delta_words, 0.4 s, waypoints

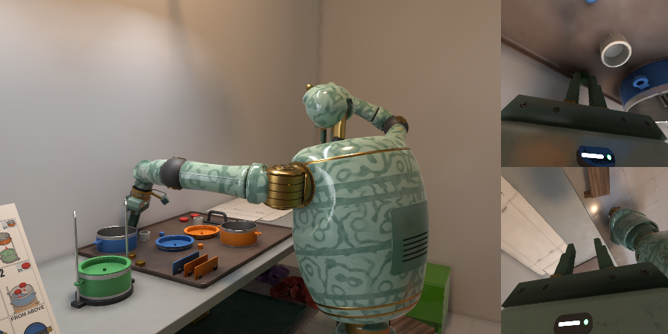R 318 155 1731, 1 100 0, 64 -1 -77, 36. L -411 430 1447, -28 96 2, -11 -1 -99, 16. Base. Camera 462, 0 14 99, 100 -1 0

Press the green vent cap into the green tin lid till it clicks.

R right 0 L right 36 up 75 near 17 ccw 26 close 16 B500500500
